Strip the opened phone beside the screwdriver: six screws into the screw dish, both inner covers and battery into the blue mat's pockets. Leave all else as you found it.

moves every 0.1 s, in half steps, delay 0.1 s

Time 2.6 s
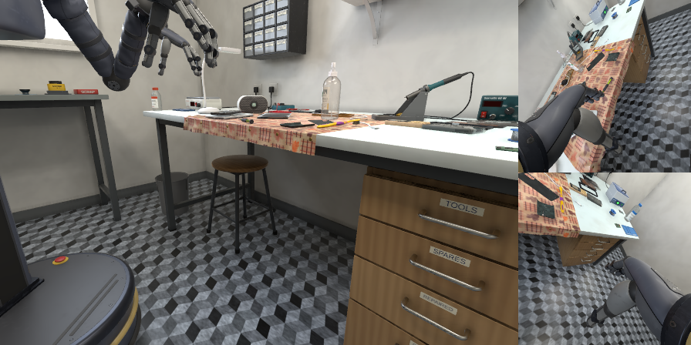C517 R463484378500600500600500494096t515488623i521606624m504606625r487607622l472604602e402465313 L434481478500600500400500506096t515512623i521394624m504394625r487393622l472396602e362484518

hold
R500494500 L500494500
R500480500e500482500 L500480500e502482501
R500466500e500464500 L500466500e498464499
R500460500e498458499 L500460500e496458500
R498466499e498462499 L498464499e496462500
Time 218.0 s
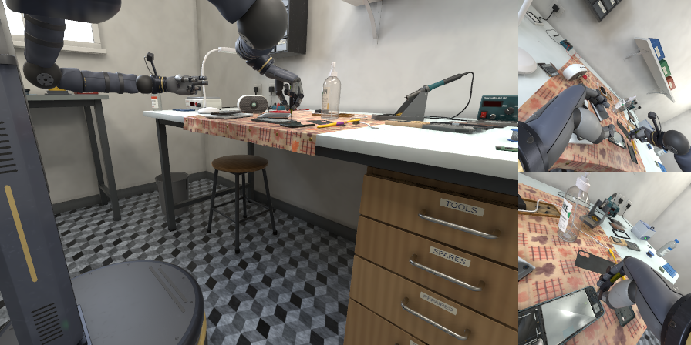C517 R524508472517598510598484491003t515538624i524556625m506555625r490543555l478542551e500466388 L442486520585500447447500415035t515478624i524428625m506428625r490460566l478461559e330483471

R498522499
R500522500
hold
Rt502513496i498493498m500493497
hold
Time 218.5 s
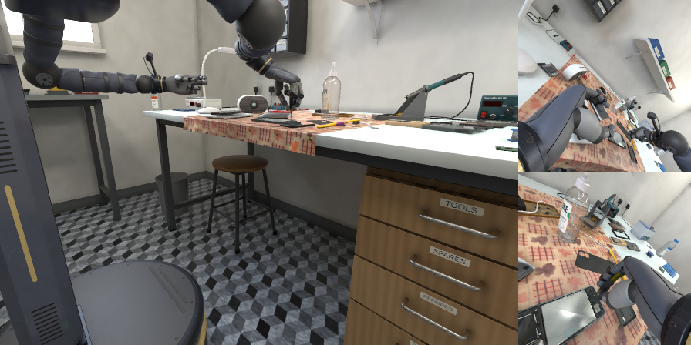C517 R524508472518598511598483491002t515538624i524555625m506555625r490543555l478542551e500467388 L441486519585500447447500415035t515478624i524428625m506428625r490460566l478461559e330483471

hold
hold
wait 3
R501522498498494503500
R502522497498486503500
R502522497498478503500
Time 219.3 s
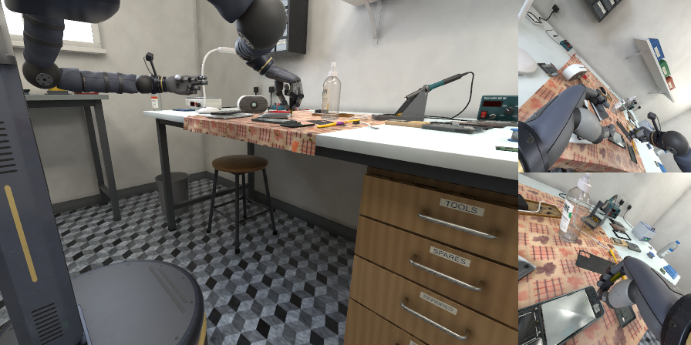C517 R524508472517598511598484494002t516538624i524556626m506555625r490543555l478542551e500467388 L441486519585500447447500415035t515478624i524428625m506428625r490460566l478461559e330483471

R502522497498470503500
R502522497499462502500
R502522497499458502500
R502522497499454502500e523482450
R502522497499454502500e524478451
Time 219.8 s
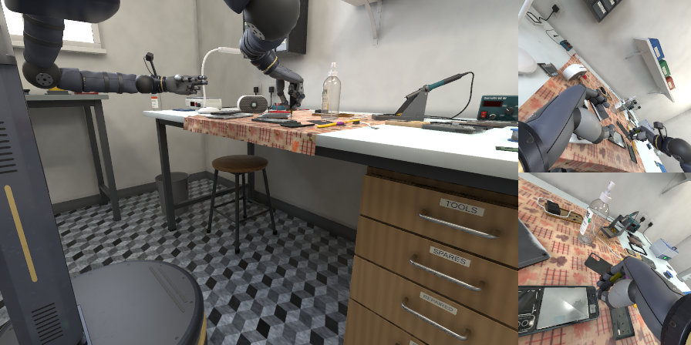C517 R524508471513598515595484526002t518537624i524556626m505553625r490543555l478542551e504464378 L441486519585500447447500415035t515478624i524428625m506428625r490460566l478461559e330483471

R502522497499454502500
R501522498498454503500
R501522498498454503500
R501522498499452502500
R501522498499452502500
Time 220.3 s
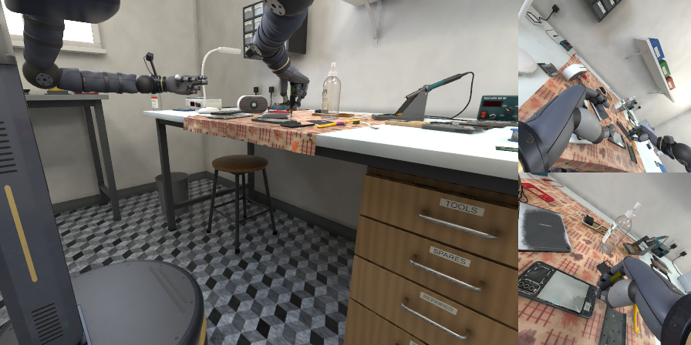C517 R525508471505598519576484563001t520538624i524556626m505551624r490543555l478542551e511457367 L441486519585500447447500415035t515478624i524428625m506428625r490460566l478461559e330483471

R501522498498454503500
R501522498498454503500e520462487
R501522498499454502500e522456495
R499522497499454502500
R499522497499454502500
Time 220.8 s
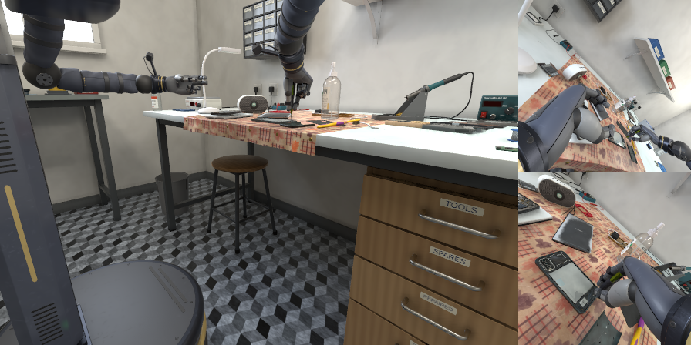C517 R525508471497598519541484590000t521538624i524556626m505549623r490543555l478542551e516447362 L441486519585500447447500415035t515478624i524428625m506428625r490460566l478461559e330483471

R501522498498458503500t494512495i498491496m500500499
R501522498496462502500e509476520
R501522498497462501500e499504516
R502522497499460502500t495511496i499492497m501500500
R502522497499456502500
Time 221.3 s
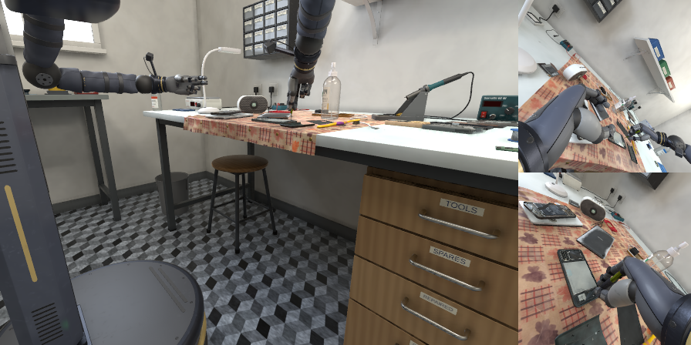C517 R525508471490598516505484599000t522540624i524557626m505548622r490543555l478542551e520437366 L441486519585500447447500415035t515478624i524428625m506428625r490460566l478461559e330483471

R501522498497454501500
R500522500497454501500
R498522499497452501500
R498520499499454502500
R498520499499460502500
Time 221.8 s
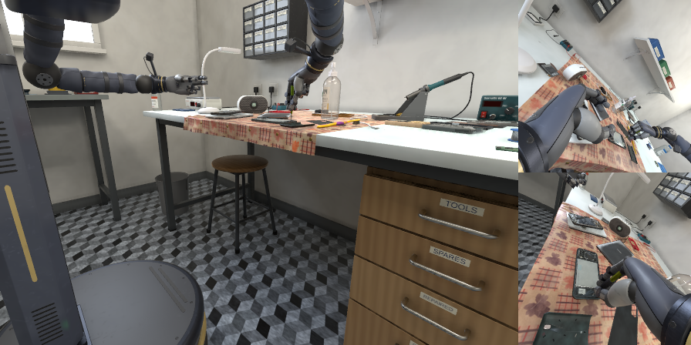C517 R526508471484598511464484592000t524540623i525557626m506548622r490543555l478542551e518444374 L441486519585500447447500415035t515478624i524428625m506428625r490460566l478461559e330483471

R498520499498468499500
R498520499498476499500
R499520497497482501500
R499520497
hold
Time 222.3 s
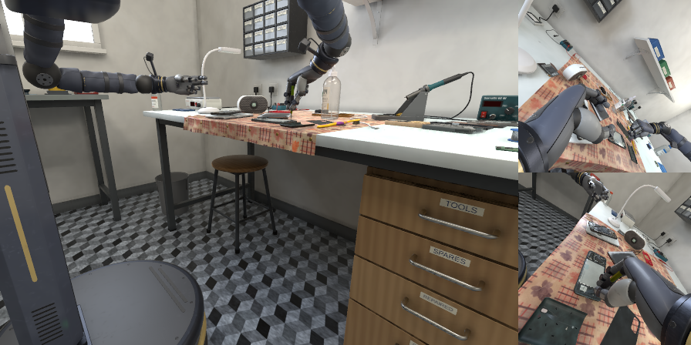C517 R526508471482598507444484581000t524540623i525556626m506547622r490543555l478542551e516445384 L441486520585500447447500415035t515478624i524428625m506428625r490460566l478461559e330483471

R498520496
hold
hold
hold
hold
hold
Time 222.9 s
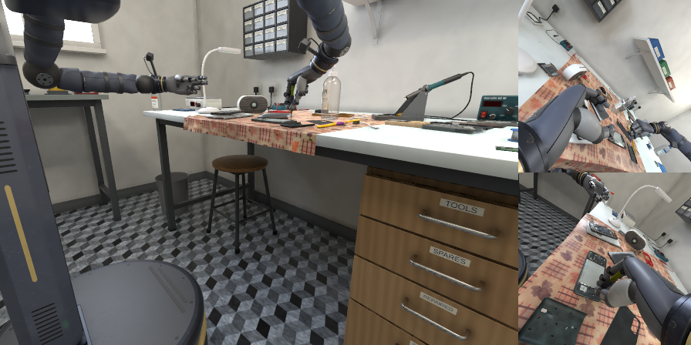C517 R526508471482598507444484581000t524540623i525556626m506547622r490543555l478542551e516445384 L441486519585500447447500415035t515478624i524428625m506428625r490460566l478461559e330483471

hold
Rt496505498i499496498
Rt500501500i500499500m500501500
Rt500499500i500502500m500502500
Rt499497500i500503500m500503500
Rt499496500i500504500m500505501
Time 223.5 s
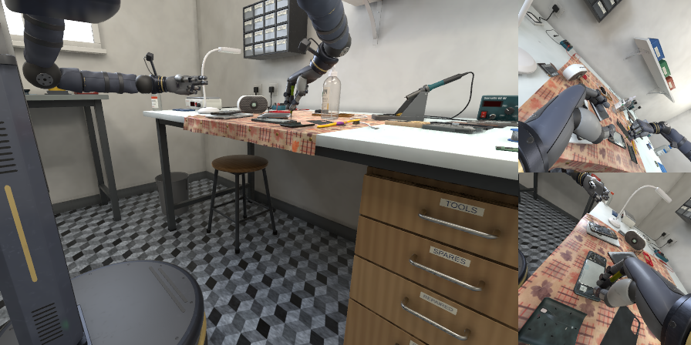C517 R526508472482598507444484581000t525539624i525558626m506547622r490543555l478542551e516445384 L441486520585500447447500415035t515478624i524428625m506428625r490460566l478461559e330483471

Rt496494500i499504500m501511502r500499502l500499501
Rt493494501m501514504r500496503l501497503
Rt493497501m501515504r500499505l500499504
Rt495499500m500508502r500499504l500499503
Rt497500500i500499500m500501501r500500507l500501504
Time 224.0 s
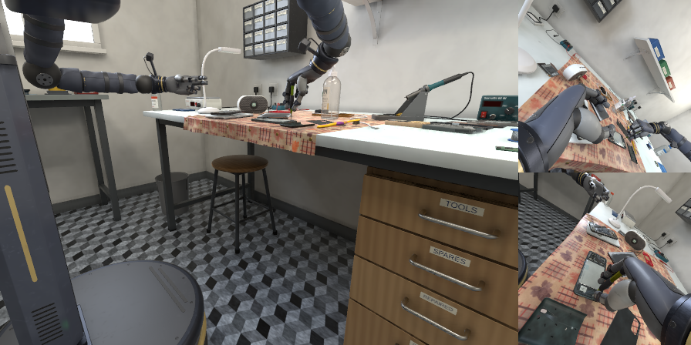C517 R526508472482598507444484581015t519532624i524563626m507562625r490540559l478540553e516445384 L441486520585500447447500415035t515478624i524428625m506428625r490460566l478461559e330483471

Rr500499505l501499504
Rm500497500r500500504l501499504
Rt499500500
Rr500500501
hold
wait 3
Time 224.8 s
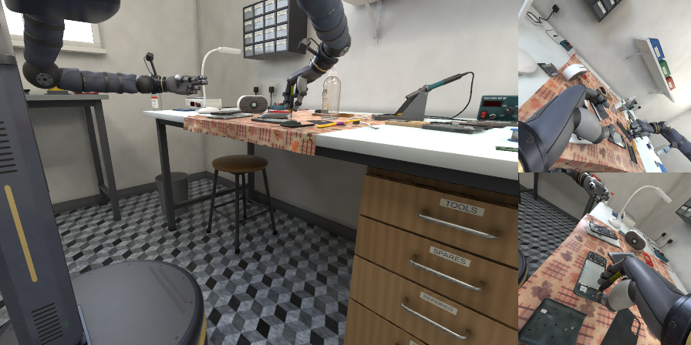C517 R526508472482598507444484581015t515532624i524562626m506562626r490540566l479539559e516445384 L441486520585500447447500415035t515478624i524428625m506428625r490460566l478461559e330483471

hold
R500522493497526501500t500499500i500501500m500501500e506502461
R497522491497550501500e511500428
R496522488497558501500e509498427
R497522491497554501500e508490443
R496522495499534502500
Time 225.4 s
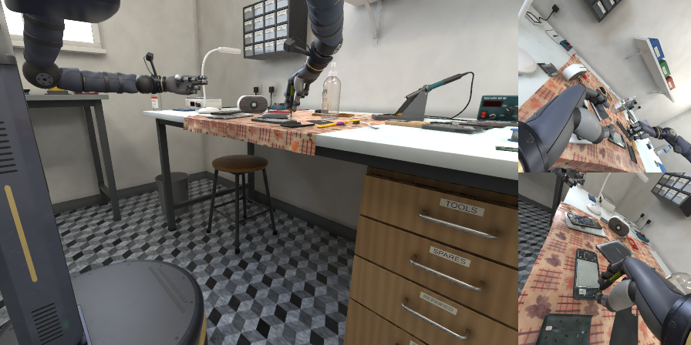C517 R526508471485598513475484596017t515531624i524562626m506563626r490540566l479539559e518443373 L441486519585500447447500415035t515478624i524428625m506428625r490460566l478461559e330483471

hold
hold
hold
hold
hold
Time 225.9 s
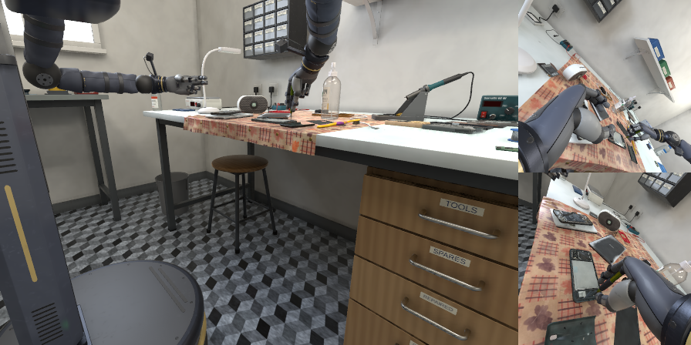C517 R525508471486598515485483597017t515531624i524563626m506563626r490540566l479539559e519442369 L441486519585500447447500415035t515478624i524428625m506428625r490460566l478461559e330483471

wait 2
R496522495497518501500
R496522495496536500500
R495524492497540501500
R494524494497538501500e502490489
R493524496496536502500e494514487
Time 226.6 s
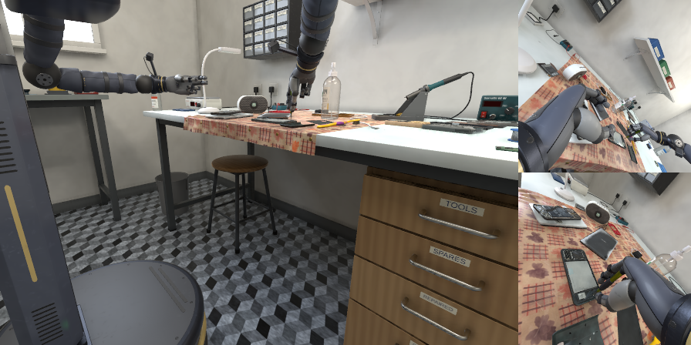C517 R525508471490598517506483598017t515531624i524563626m506563626r490540566l479539559e520437366 L441486519585500447447500415035t515478624i524428625m506428625r490460566l478461559e330483471

R493522496499534502500e486538484
R498522496497524501500e487534487
R500522496e492520497
hold
hold
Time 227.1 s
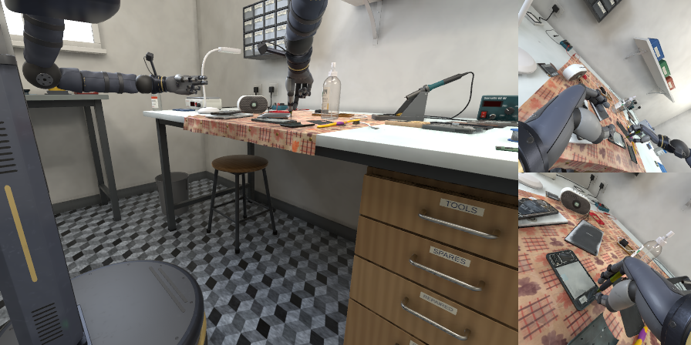C517 R525508471494598519529483594017t515531624i524563626m506563626r490540566l479539559e519441363 L441486519585500447447500415035t515478624i524428625m506428625r490460566l478461559e330483471

R498522496
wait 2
R495524497497524501500e477550492
R493524496496550502500e462580490
R496524495496560502500e461576501
R499522497497558501500e465560513
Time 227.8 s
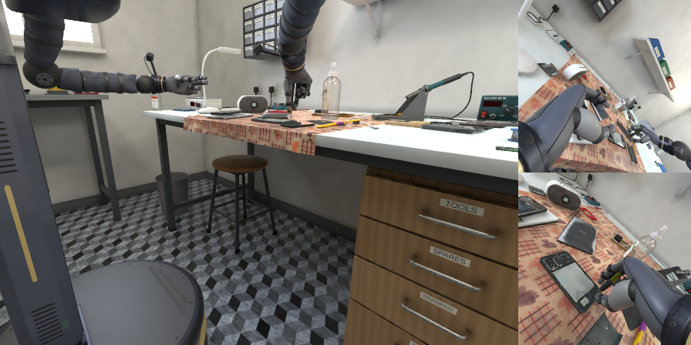C517 R524508471497598520545484588017t515531624i524563626m506563626r490540566l479539559e515449361 L441486519585500447447500415035t515478624i524428625m506428625r490460566l478461559e330483471

R498522499500536500500e478536512
hold
hold
R499522497496502502500
R499522497
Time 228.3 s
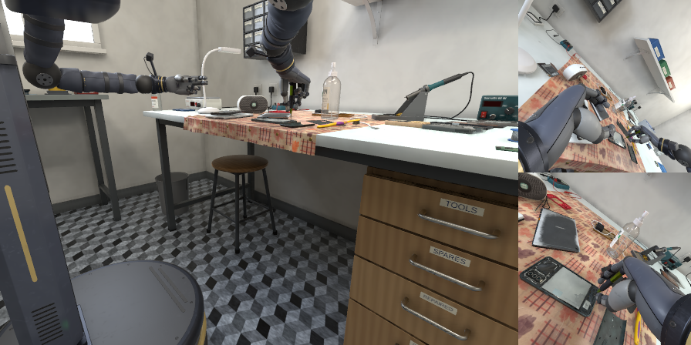C517 R524508471503598521567482572017t515531624i524563626m506563626r490540566l479539559e511457363 L441486519585500447447500415035t515478624i524428625m506428625r490460566l478461559e330483471

hold
hold
hold
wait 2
R497522498496526502500
R496522500496550502500
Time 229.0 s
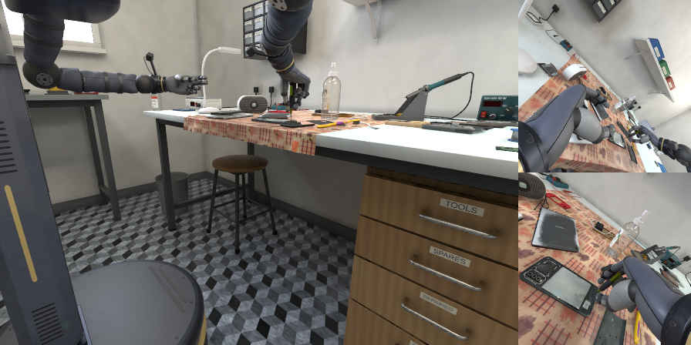C517 R524508471503598520568483572017t515531624i524563626m506563626r490540566l479539559e511457363 L441486519585500447447500415035t515478624i524428625m506428625r490460566l478461559e330483471

R494522501499558502500
R496522500499556502500
R497522498497536501500
hold
R501522498
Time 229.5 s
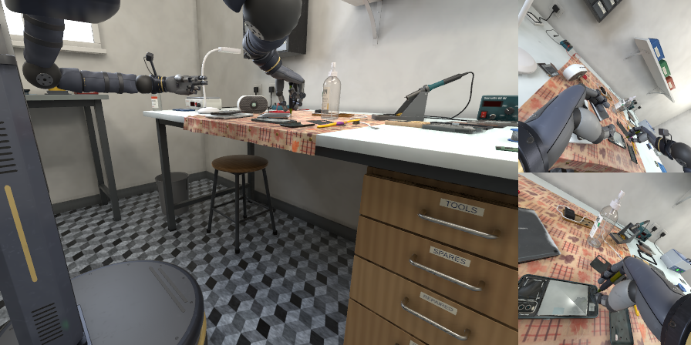C517 R524508471511598518592483536017t515531624i524563626m506563626r490540566l479539559e504466373 L441486520585500447447500415035t515478624i524428625m506428625r490460566l478461559e330483471

hold
hold
hold
hold
hold
R498522499498526503500e487512527
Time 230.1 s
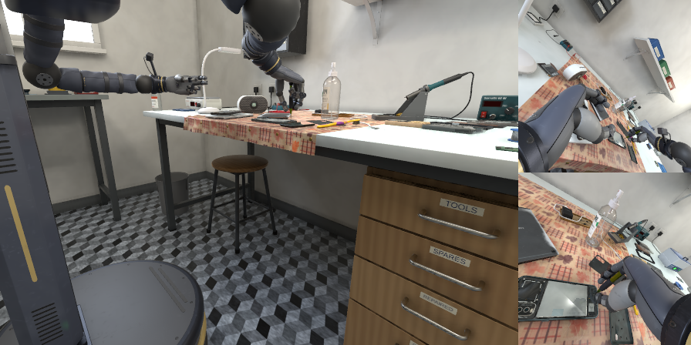C517 R524508471512598517592483535017t515531624i524563626m506563626r490540566l479539559e504466373 L441486519585500447447500415035t515478624i524428625m506428625r490460566l478461559e330483471

R497522501498552503500e473522556
R495522504498558503500e464524567
R498522503496554502500e463520564
R498522499496534502500e474512540
R499522497
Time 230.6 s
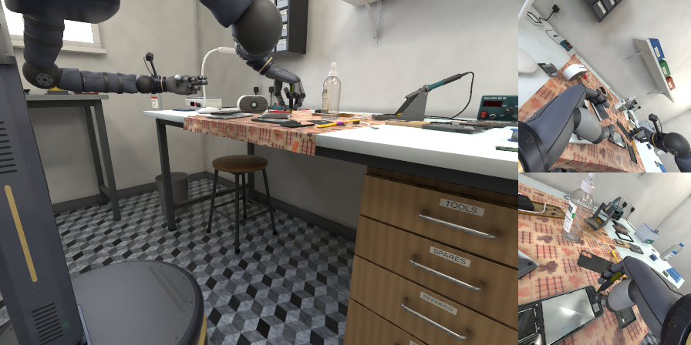C517 R524508472517598511598484494017t515531624i524563626m506563626r490540566l479539559e498469386 L441486520585500447447500415035t515478624i524428625m506428625r490460566l478461559e330483471

R502522497499504502500
hold
hold
hold
R498522499
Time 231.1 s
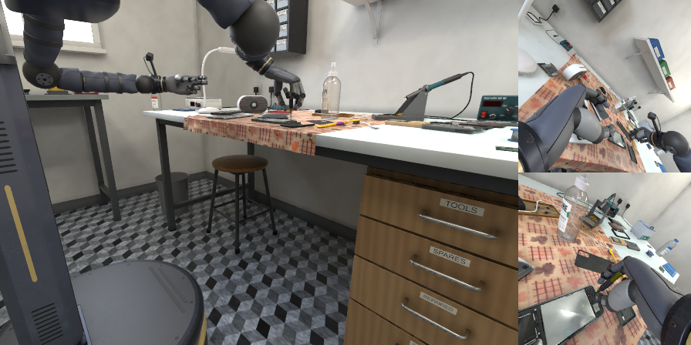C517 R524508471518598511598483490017t515531624i524563626m506563626r490540566l479539559e497470388 L441486519585500447447500415035t515478624i524428625m506428625r490460566l478461559e330483471

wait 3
Rt500505500i500493500m500494500
hold
Rt500505500i500493500m500494500
Rt500505500i499498499m500494500
Rt500501500i499497499m500499499
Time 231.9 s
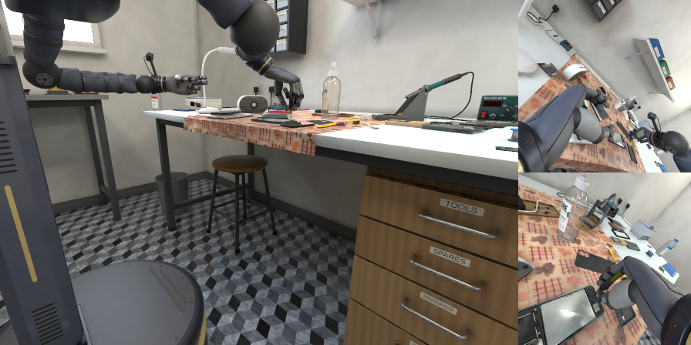C517 R524508471518598511598483490007t515535625i525557626m507557626r490540566l479539559e497470388 L441486519585500447447500415035t515478624i524428625m506428625r490460566l478461559e330483471

Rt500504498i499495498m500497498r500500499
Rt501508497i499492498m499496497r500500497l500501498
Rt501511496i498492497m499494497l501500497
Ri498492497r500500497l501500497
Rr500500497l501501498
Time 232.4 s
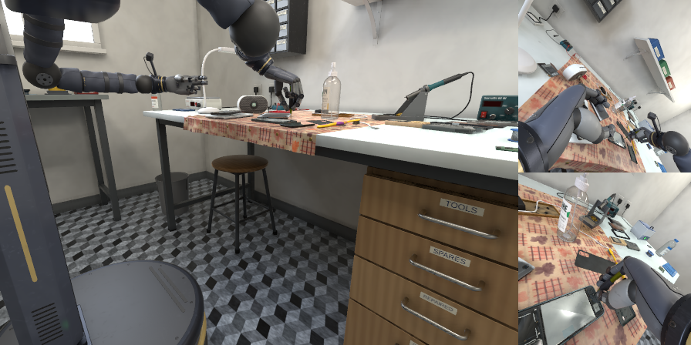C517 R524508471518598511598483490004t515537624i524556626m506555625r490540563l479539557e497470388 L441486519585500447447500415035t515478624i524428625m506428625r490460566l478461559e330483471

Rr500500497l500500498
Rr500500497l500500498
Rr500500497l500500498
R500516500
R500506500r500501497l500501498
R500500500
R502498501
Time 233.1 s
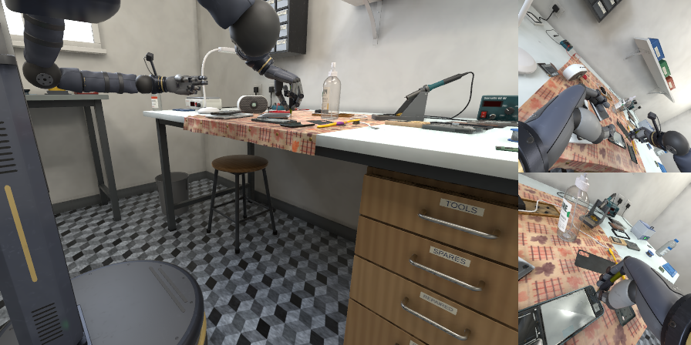C517 R524508471517598510598484491003t515537624i524556626m506555625r490540558l479540553e497470388 L442486520585500447447500415035t515478624i524428625m506428625r490460566l478461559e330483471

R500498500m500497499r499501499l500501499
hold
R500498500
Rt501511497r500502499
hold
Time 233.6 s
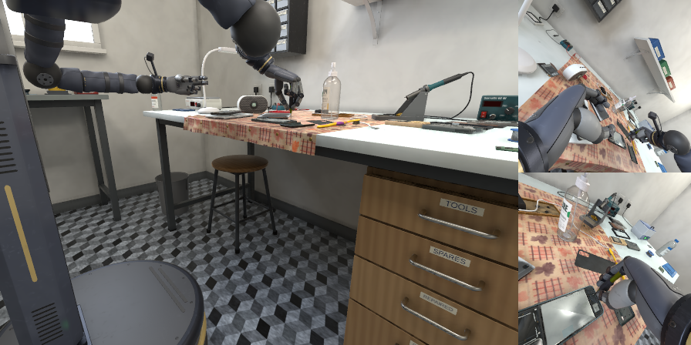C517 R524508471516598510598484491003t515537624i524556626m506555625r490542556l478541551e497470388 L442486520585500447447500415035t515478624i524428625m506428625r490460566l478461559e330483471

hold
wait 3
R502500501
R501498503498500499500
hold
hold
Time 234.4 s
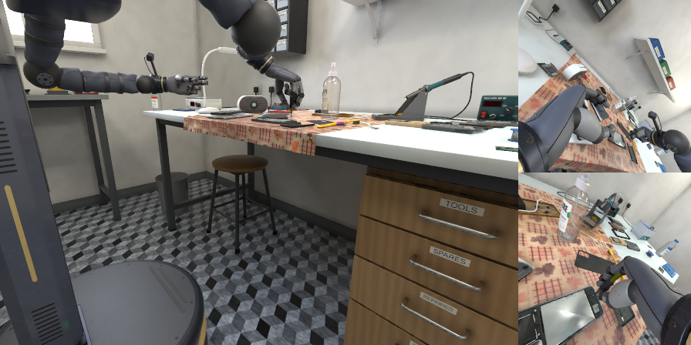C517 R524508472517598510598484491003t515537624i524556626m506555625r490543556l478541551e497469389 L442486520585500447447500415035t515478624i524428625m506428625r490460566l478461559e330483471

hold
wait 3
R501500498500484500500
R501500498500470500500
R502500497500466500500
R500500496500466500500
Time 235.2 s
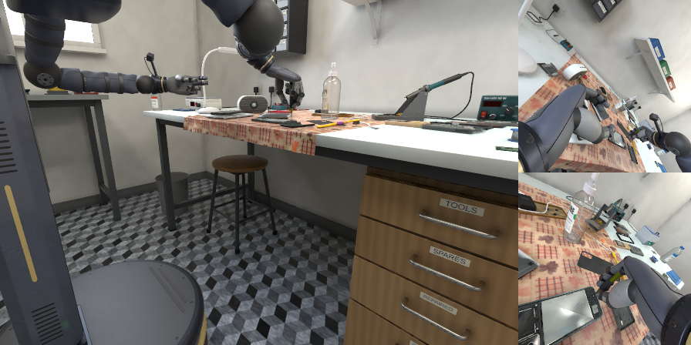C517 R524508472516598511599484502003t515537624i524556626m506555625r490543556l478541551e499469385 L442486520585500447447500415035t515478624i524428625m506428625r490460566l478461559e330483471

R501500498500466500500e523484460
R500500500501466503500
R501498498501466503500
R501500498500466500500
R501500498500466500500
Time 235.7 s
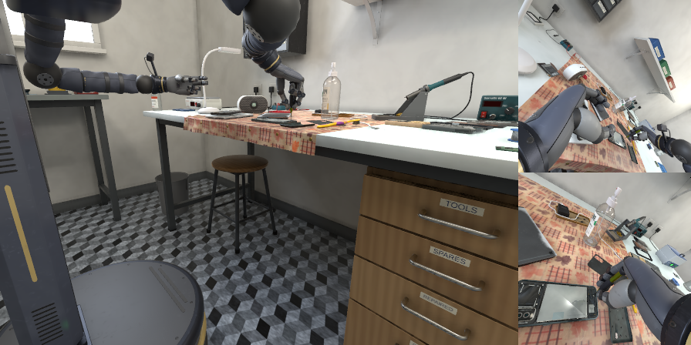C517 R524508472511598515593485534003t515537624i524556626m506555625r490543556l478541551e504465374 L442486520585500447447500415035t515478624i524428625m506428625r490460566l478461559e330483471

R501500498500466500500
R501498498502466501500
R503498499502466501500
R503500499500468500500e520474477
R501500498500470500500
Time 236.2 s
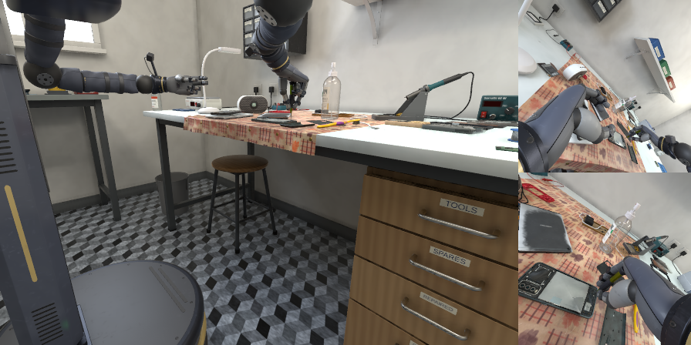C517 R524507471505598518577485562003t515537624i524556626m506555625r490543556l478541551e508460366 L442486520585500447447500415035t515478624i524428625m506428625r490460566l478461559e330483471

R501500498500480500500
hold
hold
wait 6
R499500497
hold
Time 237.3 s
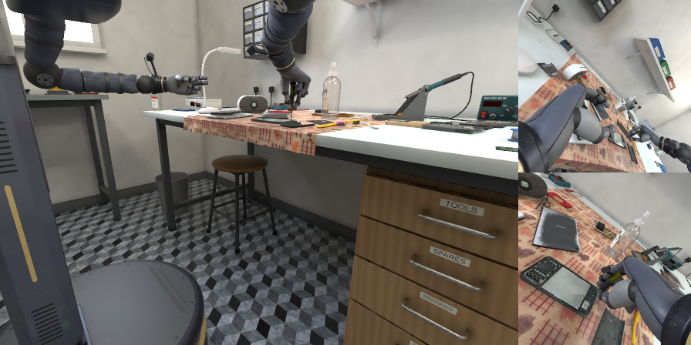C517 R525508471503598519567485573003t515537624i524556626m506555625r490543556l478541551e511457363 L442486520585500447447500415035t515478624i524428625m506428625r490460566l478461559e330483471

hold
R500500500
hold
hold
hold
R500500500
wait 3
R500500500
R500502500
R500506500
hold
hold
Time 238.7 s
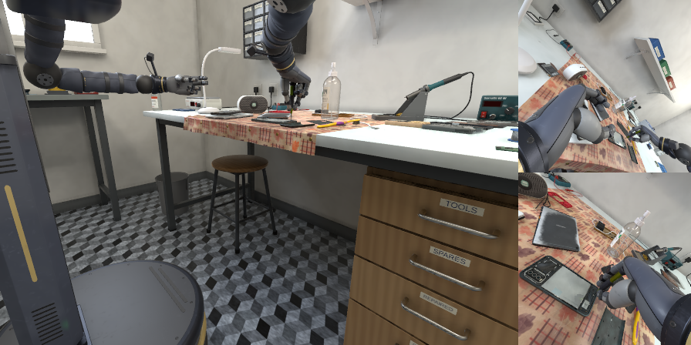C517 R525508471503598519567484573003t515537624i524556626m506555625r490543556l478541551e511457363 L442486520585500447447500415035t515478624i524428625m506428625r490460566l478461559e330483471

hold
hold
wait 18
R499512497
R498522496500502500500
R498522496
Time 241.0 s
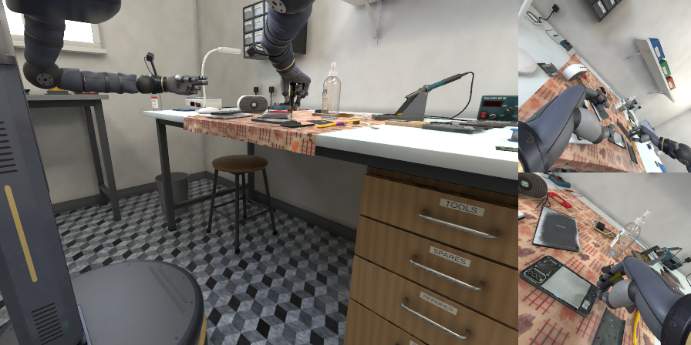C517 R525508471503598519567484573003t515537624i524556626m506555625r490543556l478541551e510457363 L442486520585500447447500415035t515478624i524428625m506428625r490460566l478461559e330483471

hold
hold
hold
hold
hold
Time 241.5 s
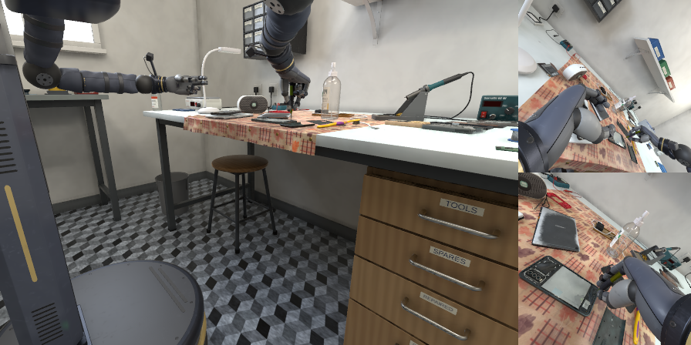C517 R524508471504598520567483572003t515537624i524556626m506555625r490543556l478541551e510458363 L441486519585500447447500415035t515478624i524428625m506428625r490460566l478461559e330483471

hold
Rt502511496i498492497
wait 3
R499522497498494503500
R499522497498488503500
R500522496496480502500
R500522496497472501500
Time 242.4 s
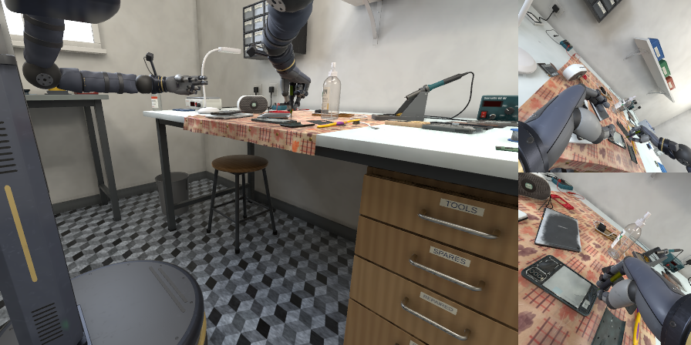C517 R524508471502598520564483575003t515538624i525556626m506555625r490543556l478541551e511457362 L441486519585500447447500415035t515478624i524428625m506428625r490460566l478461559e330483471

R500522496497464501500
R502522497496458502500
R502522497498456503500
R500522496498454503500
R500522496496456502500
